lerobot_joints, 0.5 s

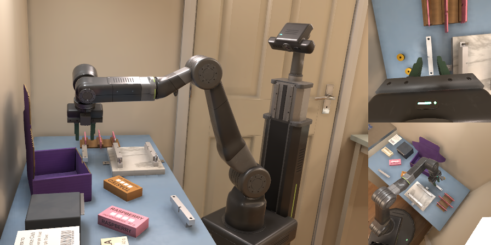R joints 28 36 56 -20 88 92, 502 -387 87, -17 -30 -94, -88 48 0, 38. Torso joints 220. Base. Camera 1125 685 487, -69 -67 -26, -71 70 7
{"j1.pos": 27.6, "j2.pos": 36.0, "j3.pos": 56.1, "j4.pos": -20.2, "j5.pos": 88.3, "j6.pos": 91.6, "grip.pos": 34, "t1.pos": 220.4, "forward.pos": 0.0, "left.pos": 0.0, "turn_left.pos": 0.0}

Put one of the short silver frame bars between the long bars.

{"j1.pos": 28.1, "j2.pos": 36.5, "j3.pos": 59.4, "j4.pos": -20.3, "j5.pos": 84.6, "j6.pos": 92.5, "grip.pos": 34, "t1.pos": 220.3, "forward.pos": 0.0, "left.pos": -0.2, "turn_left.pos": 0.0}
